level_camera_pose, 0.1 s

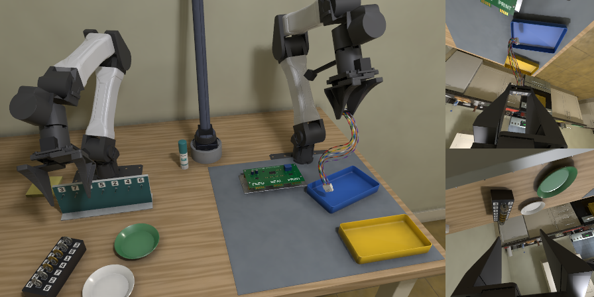R -337 517 546, 23 65 -72, 97 -9 23, 75. L 292 409 721, 16 83 -53, 93 5 37, 33. Camera 650, 0 58 82, 100 0 0
R416629387523565428597491523075 L573602430516583447593505537033

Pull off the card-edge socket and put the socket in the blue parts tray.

L573602430516583447593505537023
